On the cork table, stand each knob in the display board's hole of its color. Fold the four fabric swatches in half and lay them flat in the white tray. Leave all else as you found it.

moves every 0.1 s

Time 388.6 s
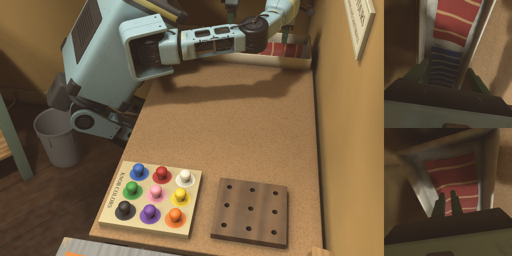C542 R594723616500600500482500402014e551675552 L539701622501600500482500402099e508660690

R496516508e500505503 L488492501
R498514508e500506505 L490493501500500501504
R500514508 L492496501
R501510508 L494496500
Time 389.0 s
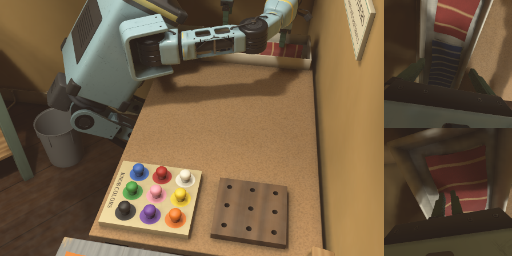C542 R593729619500600500482500402014e551677554 L535698622500600500482500402107e507658692

R501509508 L495497500
R501506506 L496498501500500500504
R501504504 L497499501
R501503503 L498499500
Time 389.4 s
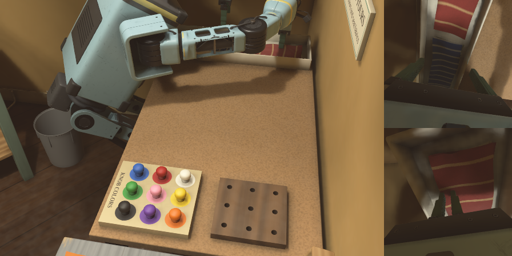C542 R594731622500600500482500402014e551679558 L533697622500600500482500402110e507658692

hold
hold
hold
R500498499
R500495499
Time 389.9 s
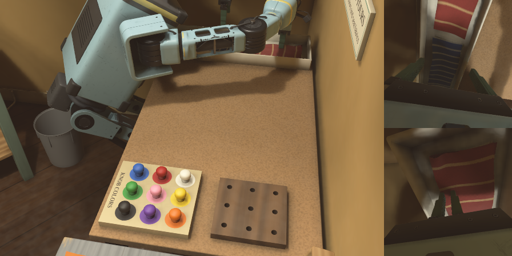C542 R594731622500600500482500402014e551679558 L533697622500600500482500402110e507658692

R500491500
R499488500
R499484500
R500480499
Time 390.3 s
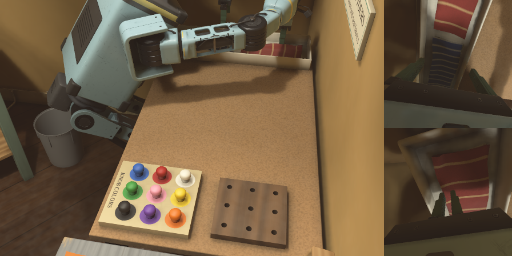C542 R594725622500600500482500402014e551676558 L533697622500600500482500402110e507658692

R499477498
R498476496499499500522
R496477491
R493480486500500500534
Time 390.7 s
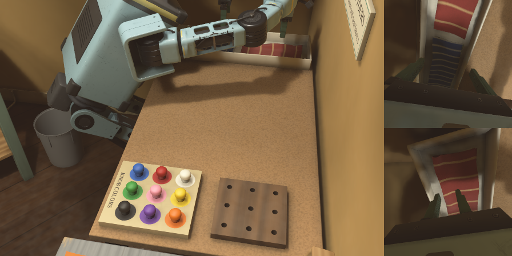C542 R592714619500600500483500401043e550672557 L533697622500600500482500402110e507658692

R491483482e501490478
R491484480500500500529e500489477
R491484480
R490485481500500500524
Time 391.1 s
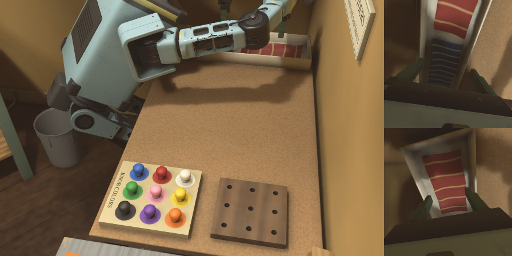C542 R588707610501600500483500402086e551667546 L533697622500600500482500402110e507658692

R492488483
R493488484500500501512
R494490487
R495492490499500500505
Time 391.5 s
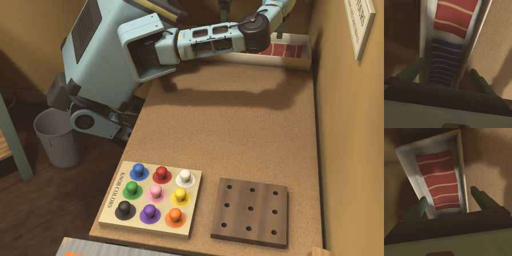C542 R585702604500600500483500401110e550666539 L533697622500600500482500402110e507658692

R496495493
R498497496
R499498498
hold
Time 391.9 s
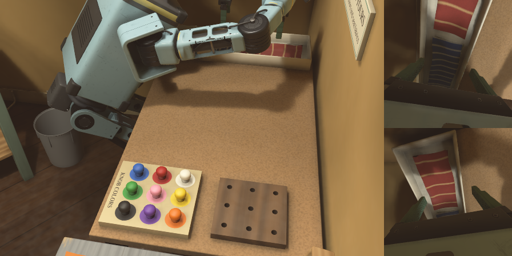C542 R584701602500600499483499401110e550665537 L533697622500600500482500402110e507658692

hold
hold
B497498498
B489494493
B478489485
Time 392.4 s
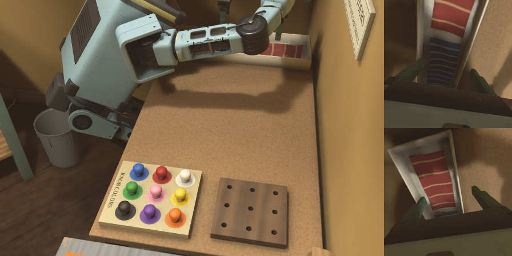C542 R582701598500600499481499402110e548665534 L532697619500600500480500402110e506658690

B468483477
B458479470
B451475465
B446473462
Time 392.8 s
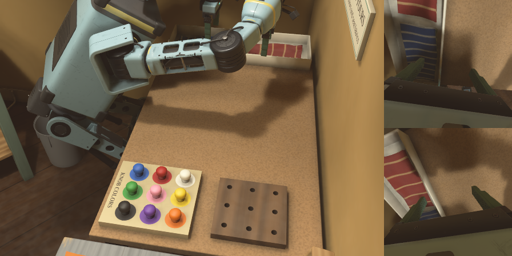C542 R565701568500600499472499404110e527665511 L517697594500600500471500404110e499658669

B445473461
B446474462
B449475464
B454477468
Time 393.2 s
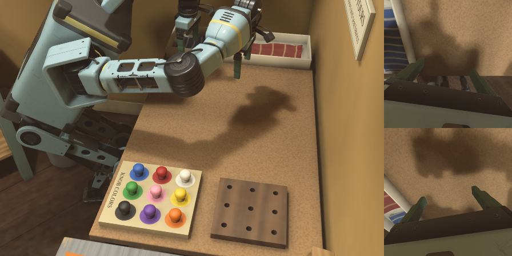C542 R544701538500600499462500407110e496665482 L498697569500600500461500408110e487658643

B462480473
B471485479
B482491487
hold
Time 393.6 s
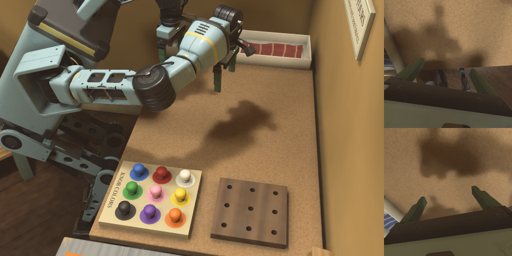C542 R527701520500600500456500410110e477665467 L484697553500600501455501411110e479658628

hold
hold
hold
R499499499
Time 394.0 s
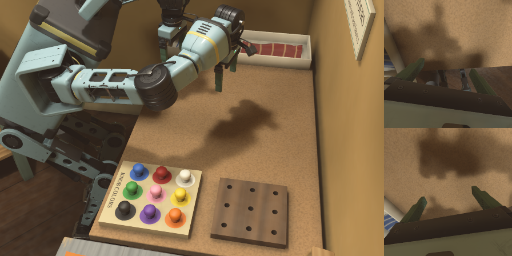C542 R529701521500600499456499410110e477665467 L485697554500600500455500411110e479658629

hold
hold
hold
hold
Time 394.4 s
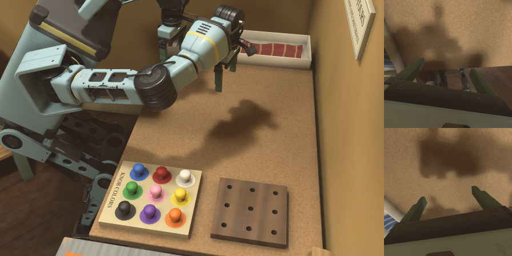C542 R529701521500600499456499410110e477665467 L485697554500600500455500411110e479658628

hold
hold
hold
hold
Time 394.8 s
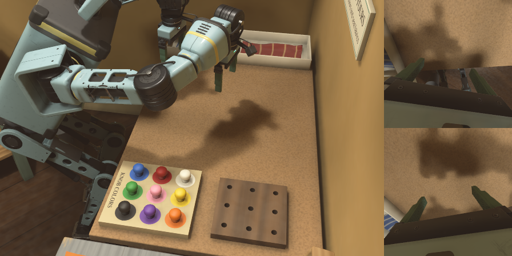C542 R529701521500600499456499410110e477665467 L485697554500600500455500411110e479658628

hold
hold
hold
hold
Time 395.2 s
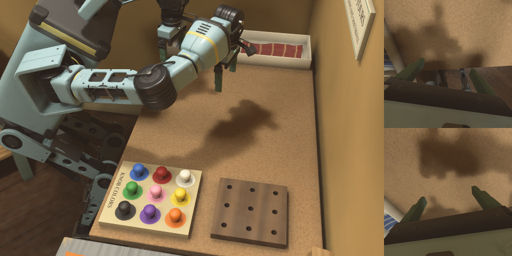C542 R529701521500600499456499410110e477665467 L485697554500600500455500411110e479658628

done
